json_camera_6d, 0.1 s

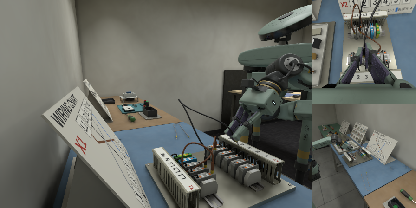R 226 84 451, -63 77 -9, -30 -13 94, 6. Base. Camera 307, -2 -98 -19
{"arm": {"position": [0.226, 0.084, 0.451], "rotation": [-0.716, -0.623, -0.314, -0.301, -0.130, 0.945], "gripper": 0.006}, "base": [0.000, 0.000, 0.000]}

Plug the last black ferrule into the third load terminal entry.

{"arm": {"position": [0.221, 0.095, 0.452], "rotation": [-0.647, -0.670, -0.364, -0.345, -0.168, 0.923], "gripper": 0.000}, "base": [0.000, 0.000, 0.000]}
